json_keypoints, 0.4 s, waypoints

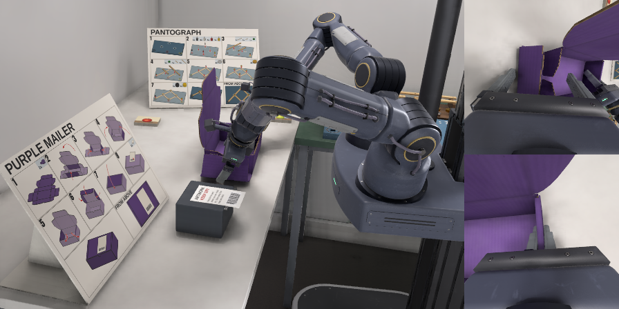R 467 -267 23, 63 -4 -78, -7 -100 0, 9. L 470 -21 53, 35 -50 -80, -4 -86 52, 108. Base. Camera 332 1276 677, 8 -90 -42, -99 -11 4
{"right": {"points": [391.6, -262.4, 115.6, 468.2, -253.0, 22.6, 466.2, -281.9, 22.6]}, "left": {"points": [428.6, 39.1, 148.9, 467.5, -75.3, 86.5, 473.0, 34.2, 20.5]}, "base": [0.0, 0.0, 0.000]}

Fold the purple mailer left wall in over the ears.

{"right": {"points": [390.0, -261.8, 108.9, 469.6, -255.1, 18.5, 467.7, -279.6, 18.4]}, "left": {"points": [427.3, 27.6, 143.5, 467.0, -86.5, 81.1, 472.7, 23.1, 15.4]}, "base": [0.0, -0.1, 0.000]}
